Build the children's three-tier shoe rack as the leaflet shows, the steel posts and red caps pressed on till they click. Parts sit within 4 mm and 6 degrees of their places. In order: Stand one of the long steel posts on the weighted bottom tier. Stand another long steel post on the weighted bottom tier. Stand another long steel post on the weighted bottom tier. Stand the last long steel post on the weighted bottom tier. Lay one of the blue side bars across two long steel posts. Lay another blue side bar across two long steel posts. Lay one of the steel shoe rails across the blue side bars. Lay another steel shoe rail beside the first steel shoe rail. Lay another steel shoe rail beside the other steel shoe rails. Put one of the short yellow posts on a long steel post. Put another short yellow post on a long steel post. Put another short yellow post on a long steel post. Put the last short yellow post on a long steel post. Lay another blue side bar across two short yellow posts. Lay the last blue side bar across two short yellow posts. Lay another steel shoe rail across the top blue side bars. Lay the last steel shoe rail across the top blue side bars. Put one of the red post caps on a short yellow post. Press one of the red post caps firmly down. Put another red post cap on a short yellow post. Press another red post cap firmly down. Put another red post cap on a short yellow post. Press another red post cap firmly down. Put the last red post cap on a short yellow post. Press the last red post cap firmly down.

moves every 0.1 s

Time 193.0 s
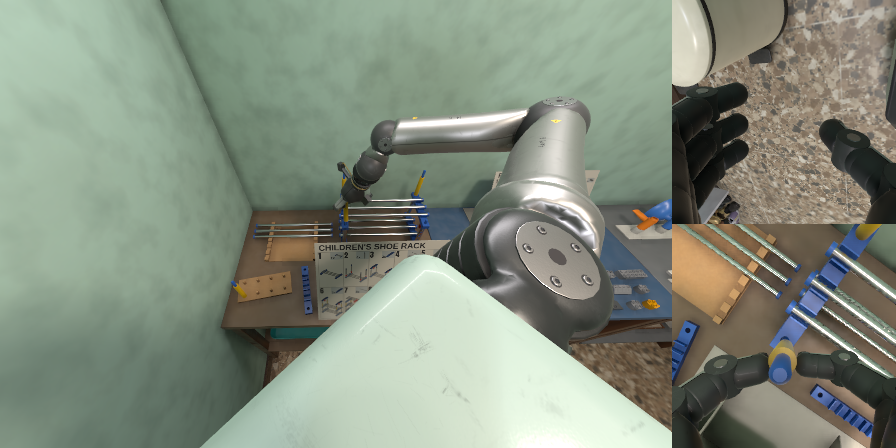C552 R511640385477593529576498565014t500483629i523596635m500514630r477598633e595548344 L482770133502591458526540588050t500534645i523467647m500467647r477467647e455633177 E459552

R498504500
R499504499
R499504499
R500505498e497498501
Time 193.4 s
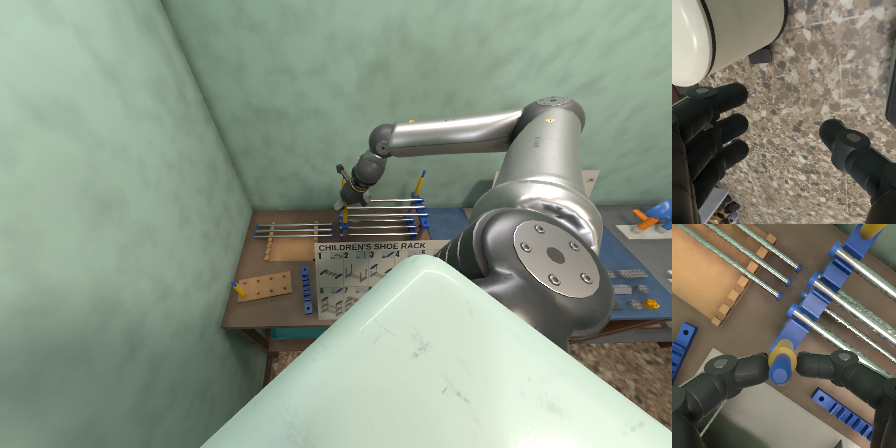C552 R511642385477593529576498565014t500483629i523596635m500514630r477598633e594549345 L482770133502591458526540588050t500534645i523467647m500467647r477467647e455633177 E459552

R502504497
R502502497
R503503496
R503503496
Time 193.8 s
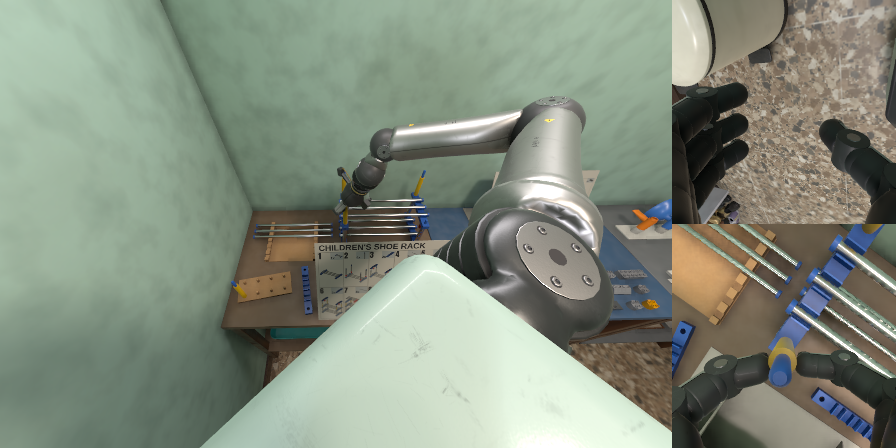C552 R512645384477593529576498565014t500483629i523596635m500514630r477598633e594549345 L482770133502591458526540588050t500534645i523467647m500467647r477467647e456633178 E459552

R502504496
R500504497
R500504498
R500504499
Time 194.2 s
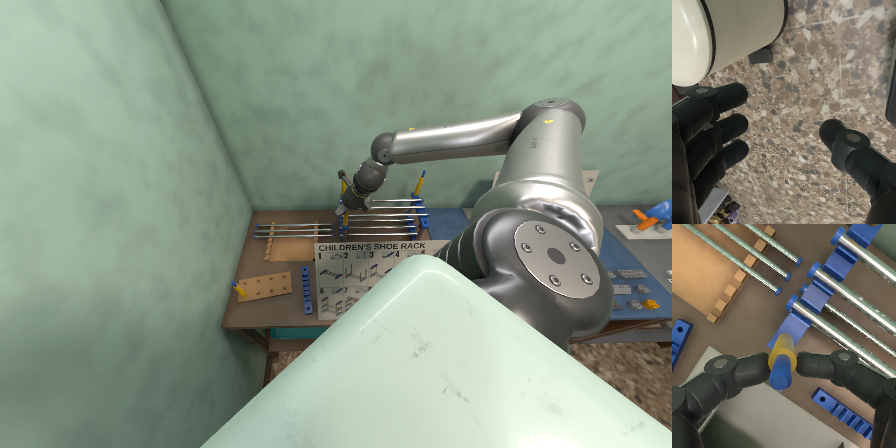C552 R512647384477593529576498565014t500483629i523596635m500514630r477598633e594549345 L482770133502591458526540588050t500534645i523467647m500467647r477467647e456633178 E459552

hold
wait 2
Ri500502498m500499500
Rt500500499i500501500m500499500
Rt500499500m500501500
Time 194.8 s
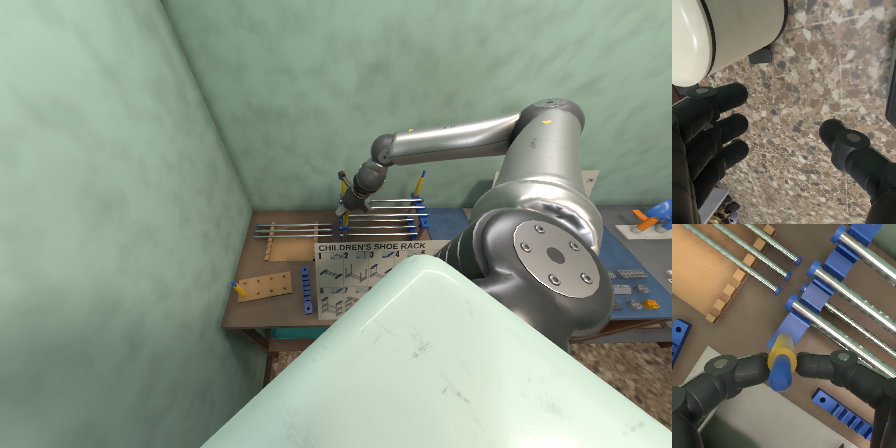C552 R512647384477593529576498565013t500483629i523595636m500514630r477598633e594549345 L481770133502591458526540588050t500534645i523467647m500467647r477467647e456633178 E459552

Ri500501499
Rt500498500m500502500
Rt500498500i500498502m500502500
Rt500495500i500499501m500505500
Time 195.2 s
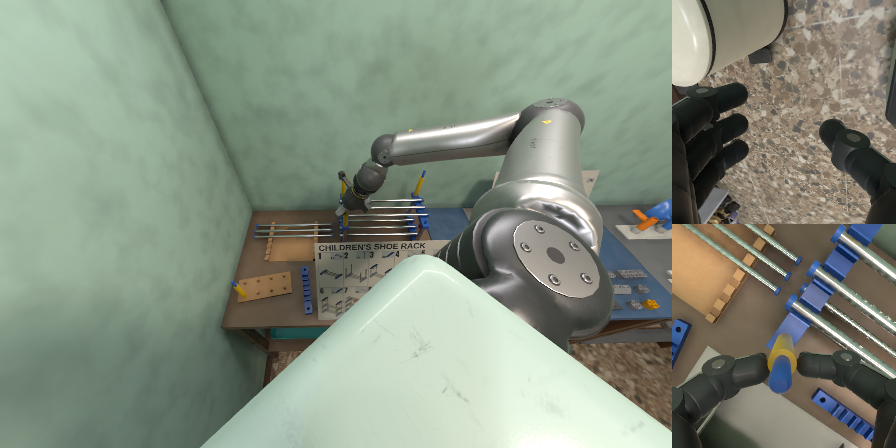C552 R512647384477593529576498565017t500482629i523595635m500516630r477598633e594549345 L482770133502591458526540588050t500534645i523467647m500467647r477467647e456633178 E459552

Rt500494500i500504497m500507500r500503498
Ri500506495r500504497
Ri500506495
Ri500504496r500502498
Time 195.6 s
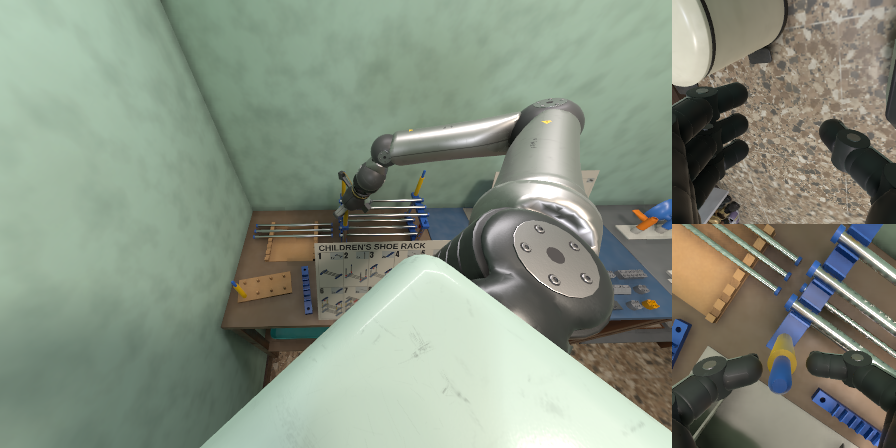C552 R512647384477593529576498565029t500476628i523600632m500522630r477601630e594549345 L482770133502591458526540588050t500534645i523467647m500467647r477467647e456633178 E459552

Ri500503497m500501501
Ri500503497
Ri500503498r500503497
R500494498
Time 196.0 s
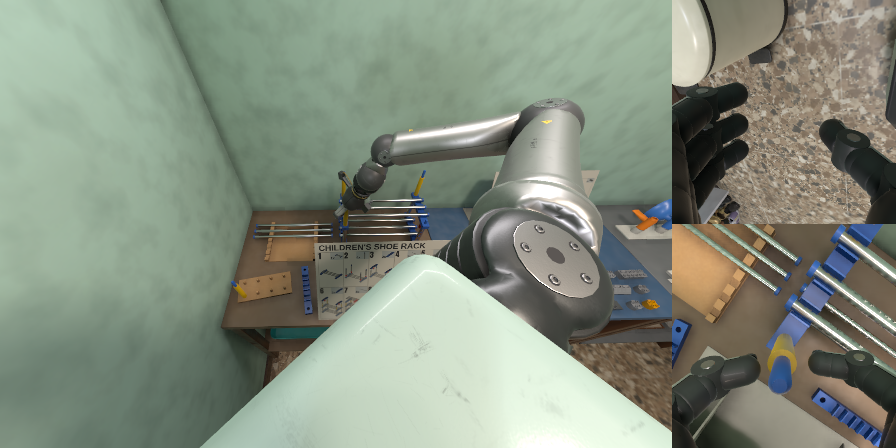C552 R512647384477593529576498565030t500476629i523600631m500523631r477600631e594549345 L482770133502591458526540588050t500534645i523467647m500467647r477467647e456633178 E459552

R500486498i500503497
R500479498
R499474499
R497471497
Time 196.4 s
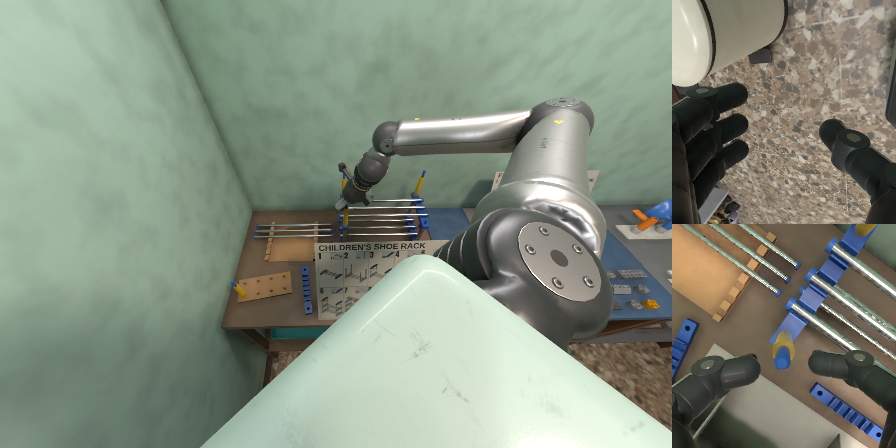C552 R512638384477593529576498565030t500476629i523602629m500523631r477600631e596548343 L481770133502591458526540588050t500534645i523467647m500467647r477467647e456633178 E459552

R492470495499500499500
R481474488498501498500
R466481480497502498500e467483521
R455489474496503497500
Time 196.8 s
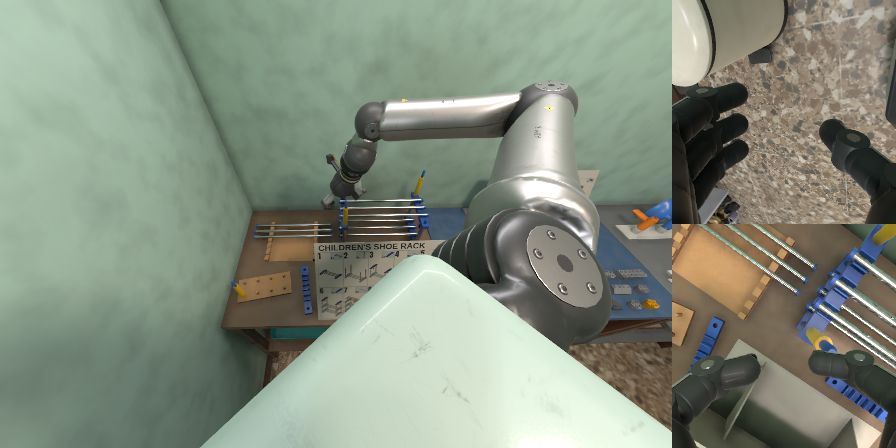C552 R501628378479594527577499564030t500476629i523603629m500523631r477600631e589544348 L481770133502591458526540588050t500534645i523467647m500467647r477467647e456633178 E459552

R450498471495504496500
R449505469494505496500
R449508469494505496500
R450510469493505496500e429493513
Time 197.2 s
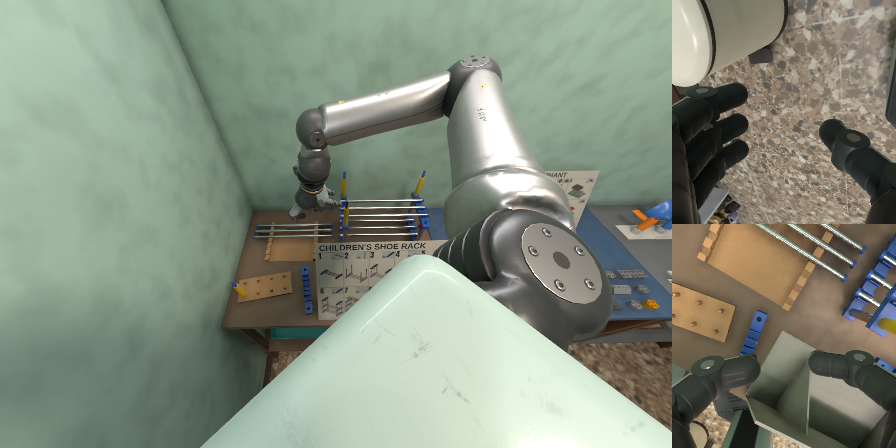C552 R480631365487597520582499558030t500476629i523603629m500523631r477600631e561538359 L482770133502591458526540588050t500534645i523467647m500467647r477467647e457633178 E459552

R450509469493505496500e429495506 Le499500500
R449509469493505496500e432500501
R450510470493505496500e436505496
R450511470493505497500e438507491
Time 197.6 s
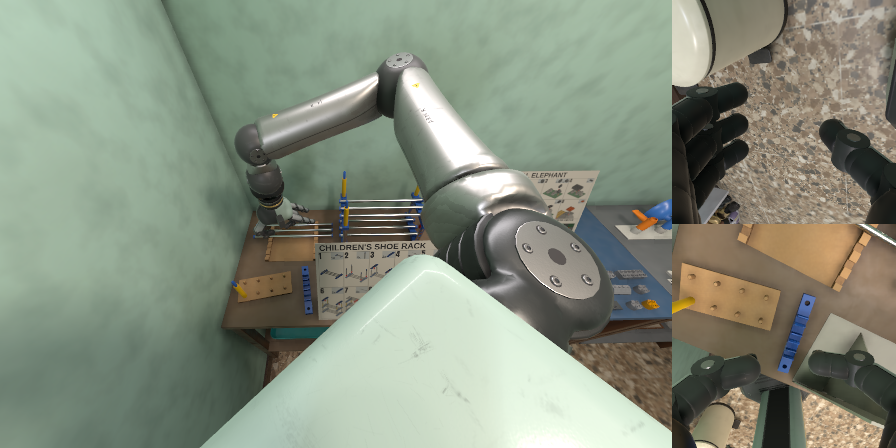C552 R458636352495599510586499551030t500476629i523603629m500523631r477600631e531538360 L482770133502591458526540588050t500534645i523467647m500467647r477467647e457633178 E459552

R451513469494505497500e438501485
R454515472495504498500e444502482
R457518475495504498500
R464522478496503499500
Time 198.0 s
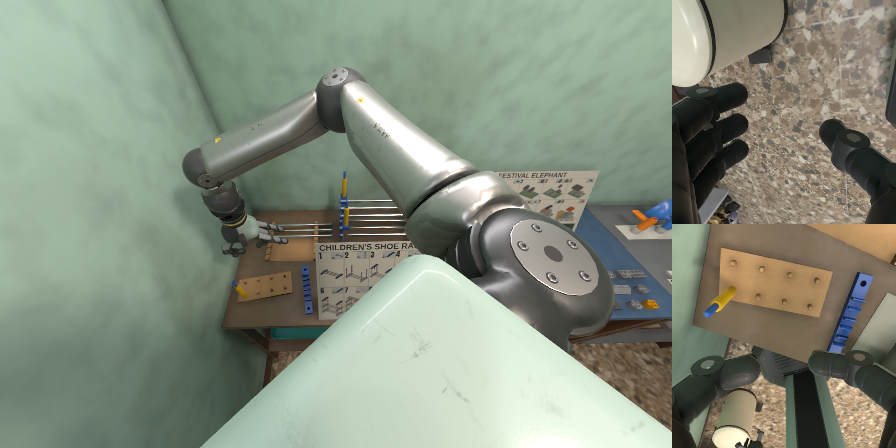C552 R438643341500600502589499545030t500476629i523603629m500523631r477600631e506540353 L482770133502591458526540588050t500534645i523467647m500467647r477467647e457633178 E459552

R474525484497502500500
R484524490498501500500
R493519495
R499511498
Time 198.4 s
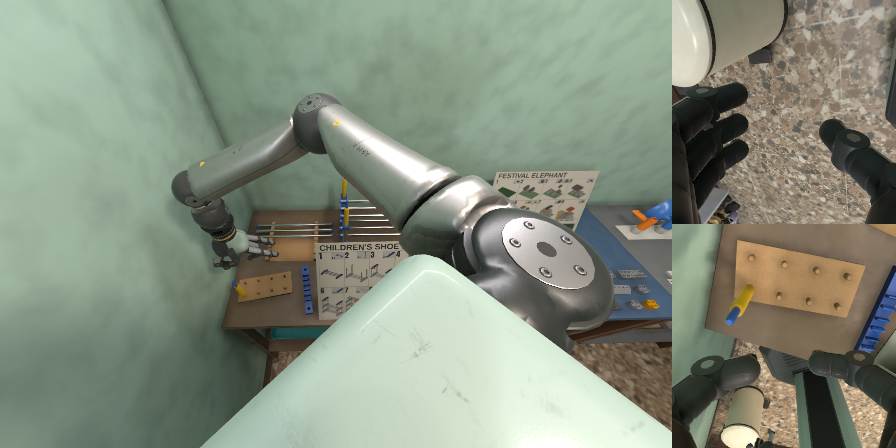C552 R431653337501600500590500544030t500476629i523603629m500523631r477600631e496548347 L482770133502591458526540588050t500534645i523467647m500467647r477467647e457633178 E459552

R501504499
hold
hold
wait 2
R502500501
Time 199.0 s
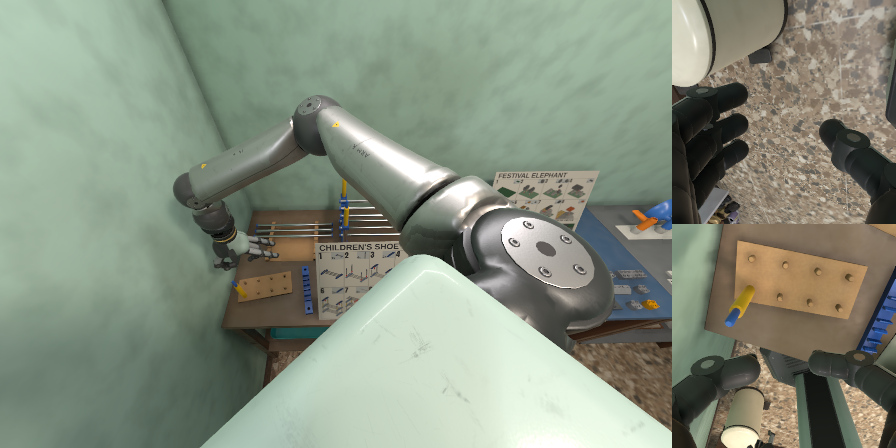C552 R431654337500600500590500544030t500476629i523603629m500523631r477600631e496549347 L482770133502591458526540588050t500534645i523467647m500467647r477467647e457633178 E459552

hold
R502499500
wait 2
Rr500503497
Rt500494507i500496504m500506506r500499501
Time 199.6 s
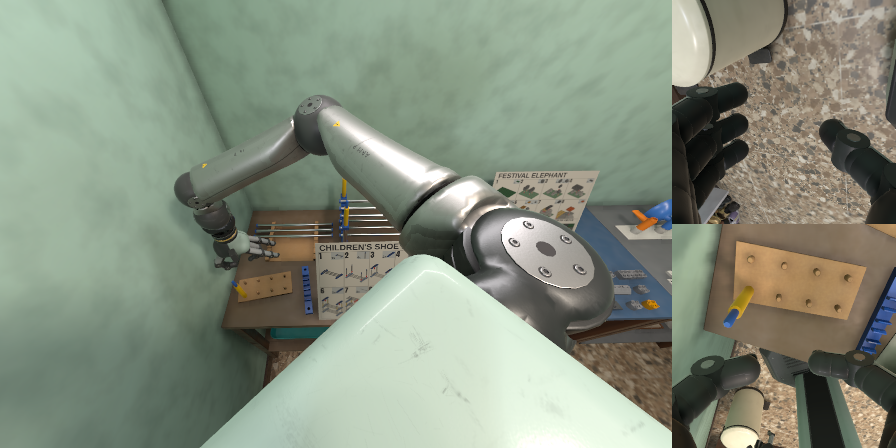C552 R431654337500600500590500544030t500476629i523603629m500523631r477600631e496549348 L482770133502591458526540588050t500534645i523467647m500467647r477467647e457633178 E459552

Rt500481515i500487510m500521515r500491507
Rt500463517i500478515m500539516r500481512
Rt500458511i500476514m500542509r500481512
Rt500469504i500483509r500482509
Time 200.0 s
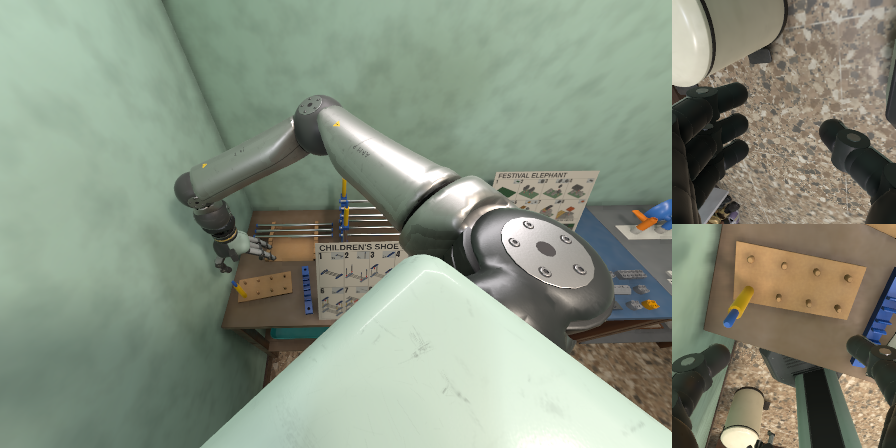C552 R431654337500600500590500544098t500445647i523584643m500560648r477585642e496549348 L482770133502591458526540588050t500534645i523467647m500467647r477467647e457633178 E459552

Rt500480498m500514498
Rm500505499
hold
Rt500500499i500497500m500498500r500497500
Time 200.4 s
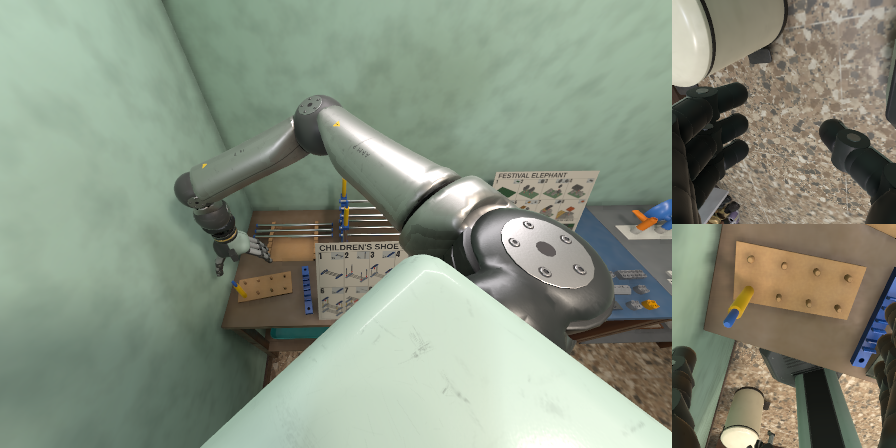C552 R431654337500600500590500544126t500426645i523575647m500574647r477575646e496549348 L482770133502591458526540588050t500534645i523467647m500467647r477467647e457633178 E459552

R500500499t500505499i500494500m500494500r500494500
R499500498t500508500i500491500m500491500r500492500
R498501498t500510500i500490500m500490500r500490500
R498501498t500510500i500490500m500490500r500490500
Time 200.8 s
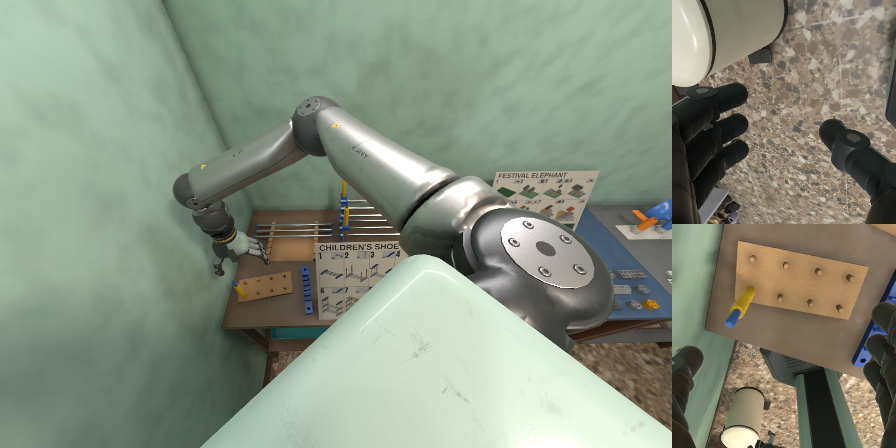C552 R430654337500600500590500544114t500433645i523565647m500564647r477565647e495549347 L482770133502591458526540588050t500534645i523467647m500467647r477467647e457633178 E459552

R498500498t500508500i500490500m500489500r500489500
R498500498500501500500t500506500i500490500m500489500r500489500
R499500498t500506500i500490500m500489500r500489500
R499500498t500506500i500490500m500489500r500489500
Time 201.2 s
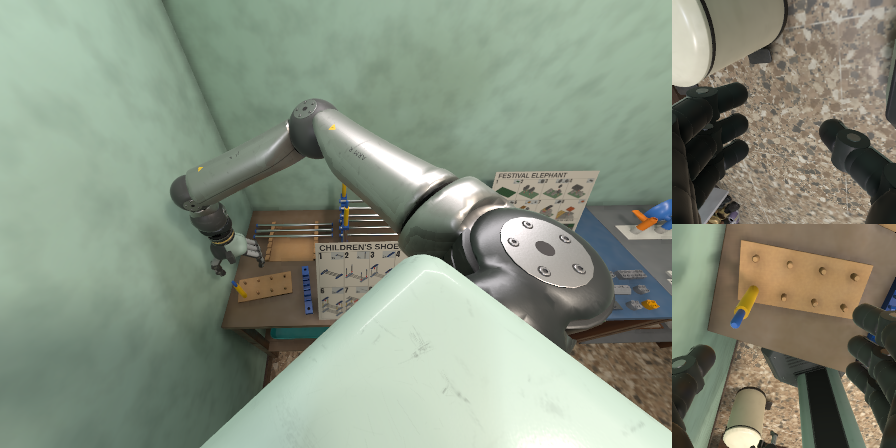C552 R429655336500600500590500543092t500442646i523553647m500551647r477552647e494550346 L482770133502591458526540588050t500534645i523467647m500467647r477467647e457633178 E459552

R498501498t500507500i500490500m500489500r500489500
R497501497t500508500i500489500m500489500r500488500
R497502497t500509500i500489500m500488500r500488500
R496502496t500510500i500489500m500488500r500488500
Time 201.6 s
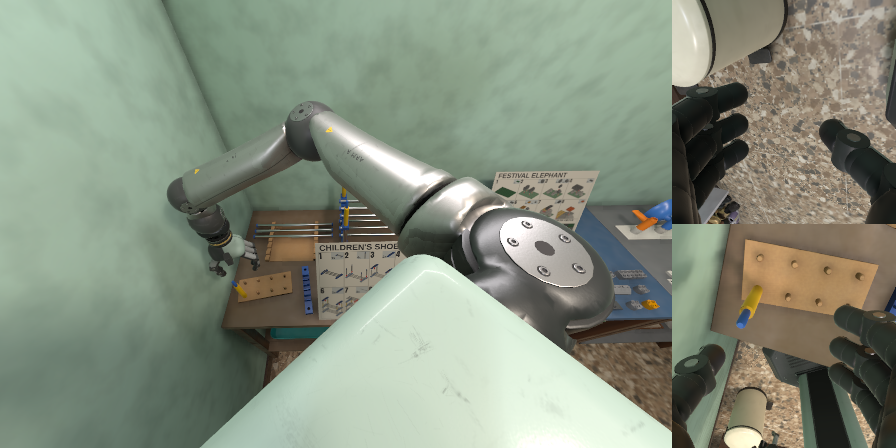C552 R428655335500600500590500543072t500449646i523540647m500538647r477538647e493550345 L482770133502591458526540588050t500534645i523467647m500467647r477467647e457633178 E459552

R495502496t500510500i500489500m500488500r500488500
R495502496t500510500i500488500m500488500r500488500
R495503496t500509499i500488499m500494499r500495499
R495503496t500510499i500494499m500495499r500495499
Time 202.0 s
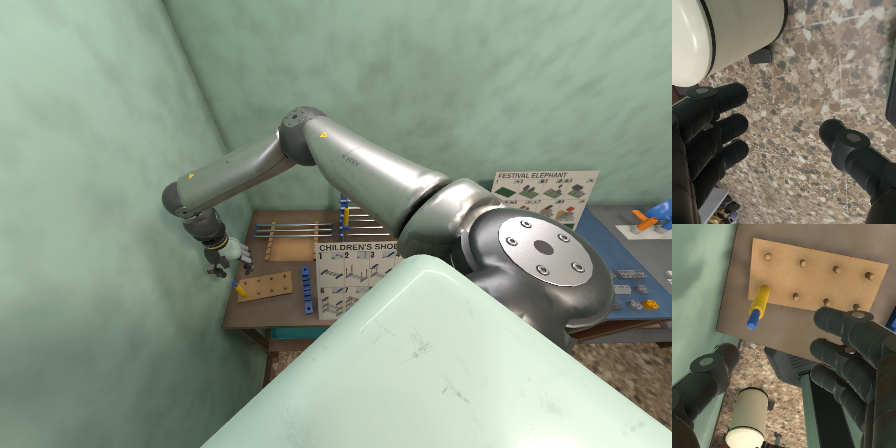C552 R425657334500600500590500543050t500459646i523529647m500526647r477526647e490552343 L482770133502591458526540588050t500534645i523467647m500467647r477467647e457633178 E459552

R496502496t500511500i500495500m500497500r500497500
R496502496t500512500i500498500
R496503496t500501500i500499500m500499500r500500501
R496503497t500501500i500498500m500499500r500498500
